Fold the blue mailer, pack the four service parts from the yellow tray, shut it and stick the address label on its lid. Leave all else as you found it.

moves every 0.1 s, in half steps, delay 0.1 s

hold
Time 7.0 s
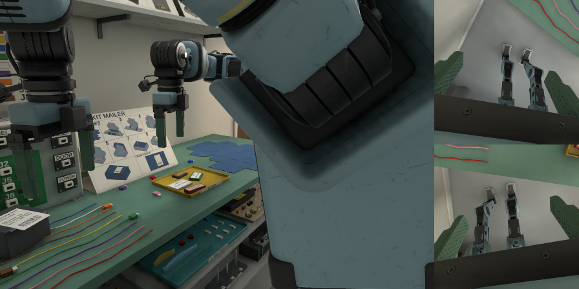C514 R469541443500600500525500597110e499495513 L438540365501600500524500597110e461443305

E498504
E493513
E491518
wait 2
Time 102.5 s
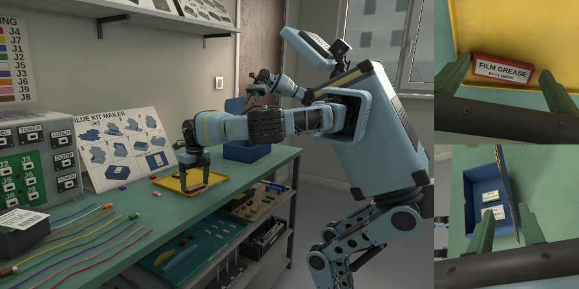C514 R542540656458564436416500555033e635537678 L479601503500600500572501569093e532533449

hold
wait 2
L500500500500500500460
L500500500500500500460
L500500500500500500460
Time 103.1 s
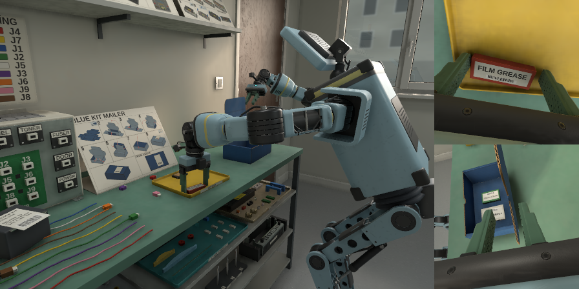C514 R542540656458564436416500555033e635537678 L479603503500600500572501569093e532533450

L500500500500502500460
L500500500500502500490
L500500500500500500490
L500500500500498500490
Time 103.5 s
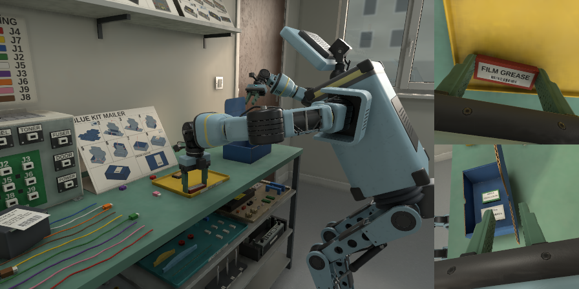C514 R542540656458564436416500555033e635537678 L479603503500600500573501569078e532533450

hold
hold
hold
hold
L500480500
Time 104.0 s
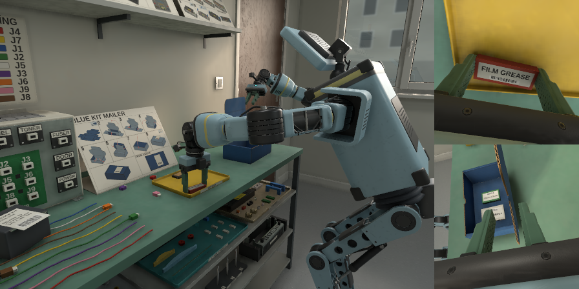C514 R542540656458564436416500555033e635537678 L479603503500600500572501569077e532533450

L502456506
L510424525e497478502
R500500500 L521404544e491472511
L533414572500496500500e484474529
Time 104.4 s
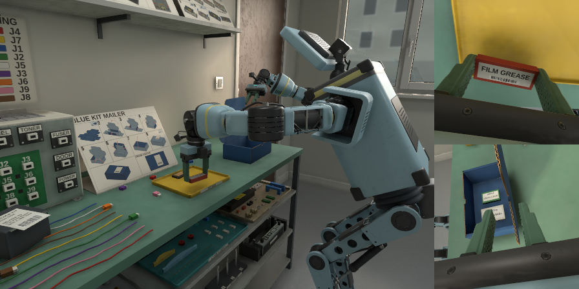C514 R542540656458564436416500555033e635536678 L481590507499600500572501569077e532530449

L545440595499492498500e474476543
L551464611500490497500e467476557
L553482617502490499500e463482570
L554488619502490499500e465484576
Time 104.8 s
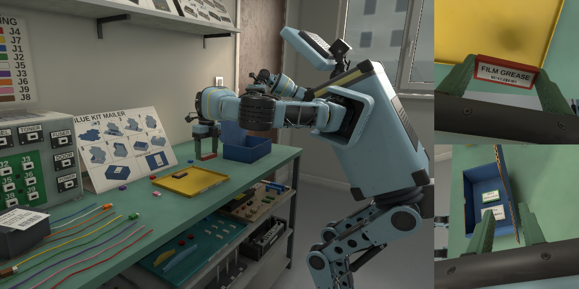C514 R542540656458564436416500555033e635537678 L491578528500600499568501574077e527525458

L556490617502490499500e469482581
L556490617500490500500e472482588
L557492616500490500500e476484595
L559494615502490499500e484480599
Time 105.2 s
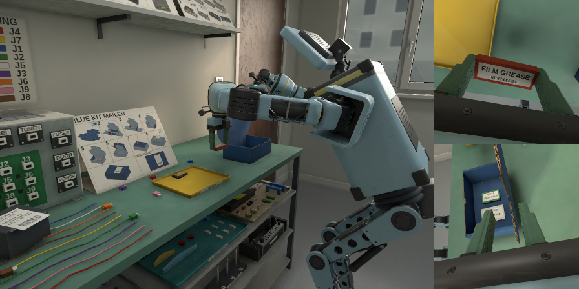C514 R542540656458564436416500555033e635536678 L503576554500600499562501579077e519521477

L559496612502490499500
L562494613503490500500
L564494612503492500500
L565498610e512490611
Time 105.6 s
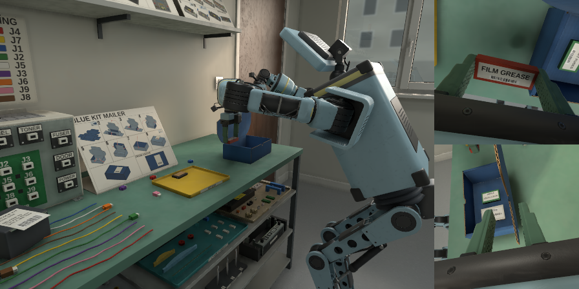C514 R542540656458564436416500555033e635537678 L517575582500600500555500584077e517518506

L568500611e522488614
L567504609500500500500
L568508607
L566520605
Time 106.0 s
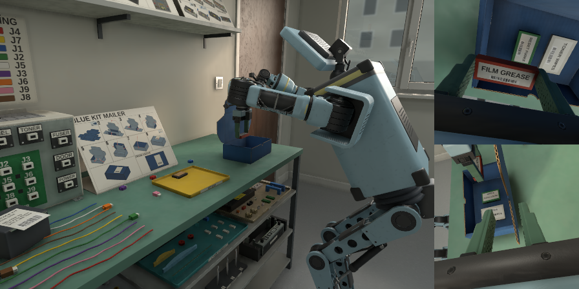C514 R542540656458564436416500555033e635537678 L530575604500600499555501584077e521517525

L561544597e547522594
L545578574
L527598549
L512590524
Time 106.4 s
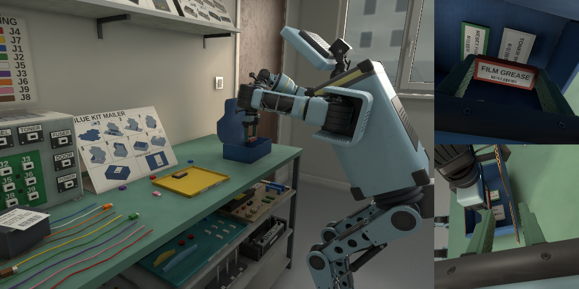C514 R543540656458564436416500555033e635536678 L542588623500600499555501584077e531522547

L503566508
L499538498
L499518498502500499512
hold
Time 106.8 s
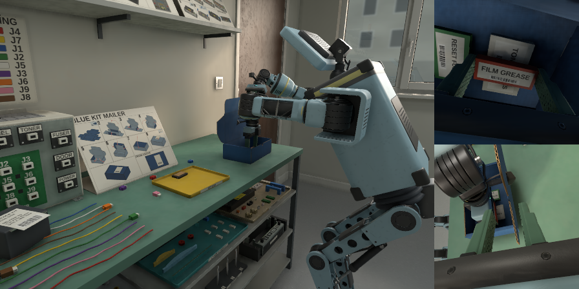C514 R542540656458564436416500555033e635536678 L543600625500600499555501584077e533532551

L499506498500500500500
hold
hold
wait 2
L500468497e498474497
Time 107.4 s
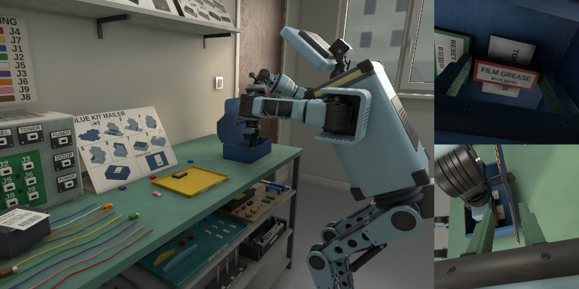C514 R542540656458564436416500555033e635536678 L543601624500600500555501584089e533532550

L500434493
L494408477
L482400457
Re500500500 L462418432e465450429
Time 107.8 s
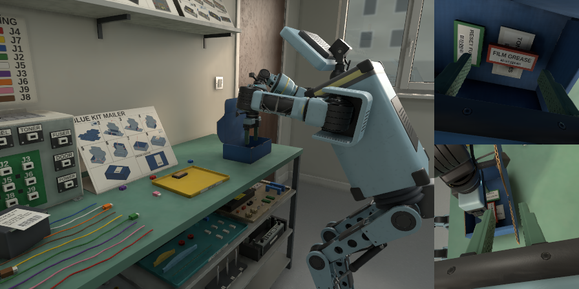C514 R543540656458564436416500555033e635537678 L541582619499600500554500584089e529522544

L447444410e458460409
L435470401e458480398
L433492398499498498496e463494399
L429500396
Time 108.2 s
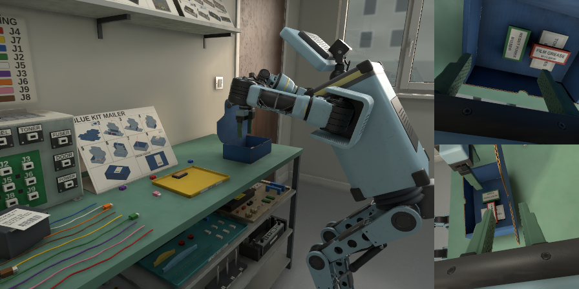C514 R542540656458564436416500555033e635537678 L530575601500600500554500584089e522516528

L428500394498498501493
L428502397
L423502400498498501497e493508403
L418504404e500504412
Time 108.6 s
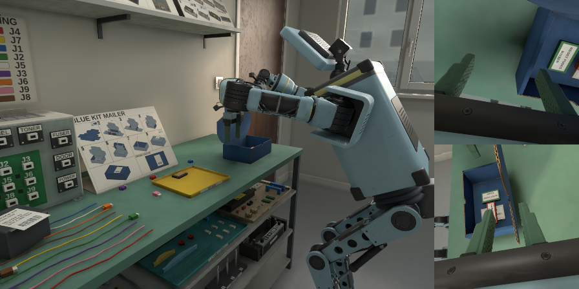C514 R542540656458564436416500555033e635536678 L515575578499600500553500585080e517518505

L412506410500498500496
L408508418500496500500
L403510421498496501497
L399514426e505512465
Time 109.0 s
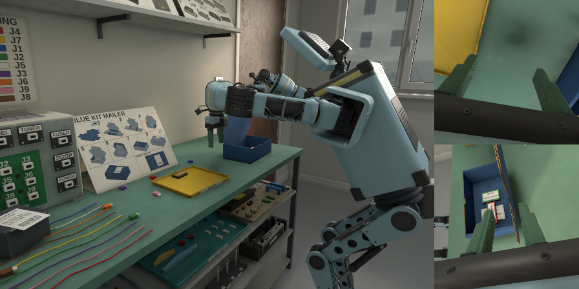C514 R542540656458564436416500555033e635537678 L495576558500600500551500586073e517520487

L399514429498498501500e504508475
L396514429e502508486
L400514431500498500500e498510497
L419510444
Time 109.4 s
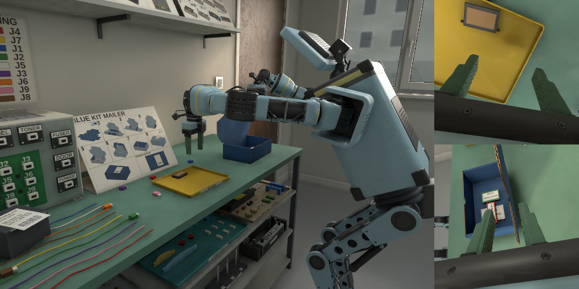C514 R542540656458564436417500555033e635537678 L473579542500600500550500586072e518523481

L445508463498498501500
L470504482
L490500497
hold
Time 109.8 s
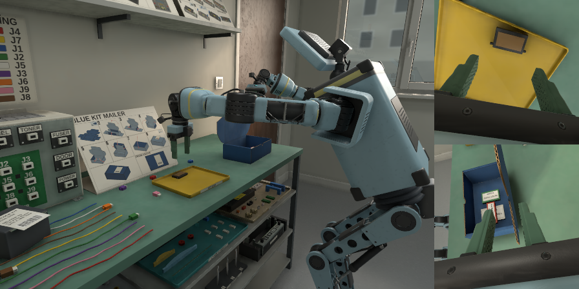C514 R542540656458564436417500555033e635537678 L462581535500600500549500587072e518525482

hold
L500504503500514500493
L498506501500528500484
L497510502500540500500
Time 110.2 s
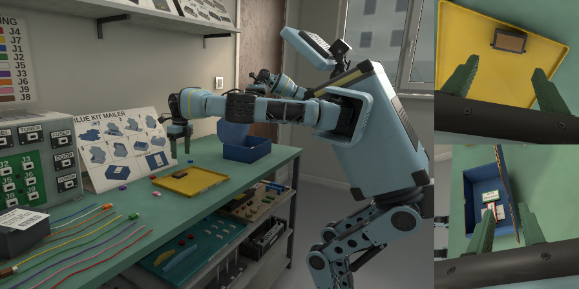C514 R542540656458564436416500555033e635537678 L462581535500600500556500583064e517525482

L498512504500548500490
L498512504500550500500
L497512502498550501491e497500507
L498512504498552501500e499498506
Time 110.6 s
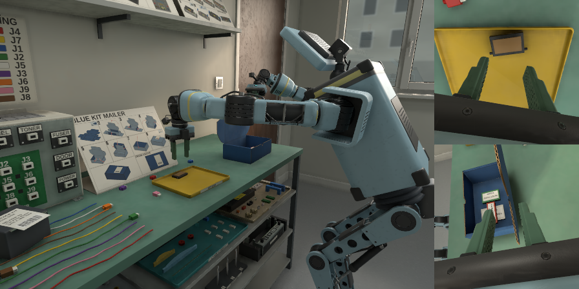C514 R542540656458564436416500555033e635537678 L462584536500600500581500558040e517527483

L498512504500552500491
L497512502500552500500
L497512502500552500491
L498512504500550500500
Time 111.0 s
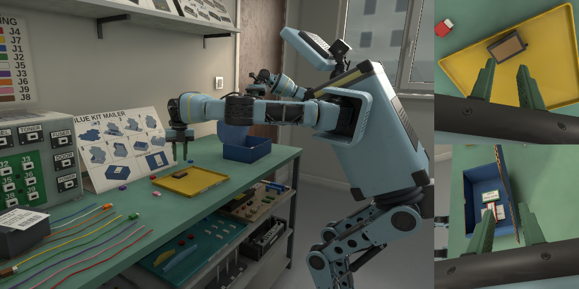C514 R542540656458564436416500555033e635537678 L461586537499600500598501521022e517527484

L498512504500550500491
L497512502499552498500
L497514502498552501495e499500506
L498514501498552501500
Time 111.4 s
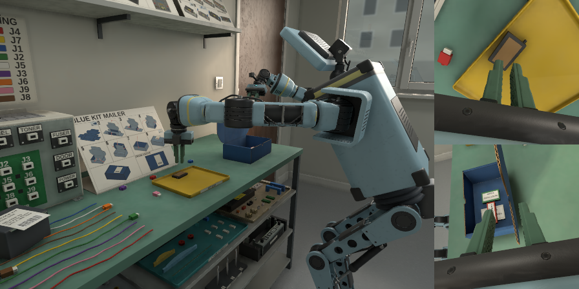C514 R542540656458564436416500555033e635537678 L460589537500600500598500482005e517529486

L500512503500548500495
L498512501500536500500
L498512501500522500500
L498512501500510500500
